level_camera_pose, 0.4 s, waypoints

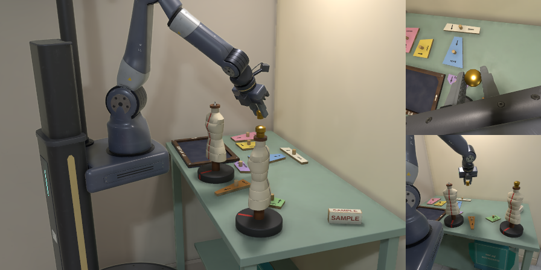R 186 397 1437, 41 82 39, 69 0 -73, 26. Base. Camera 638, -1 31 95, 100 2 0
R546599609541582539569500427026 B500500500

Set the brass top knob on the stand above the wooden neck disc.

R521584614538581545576501435000
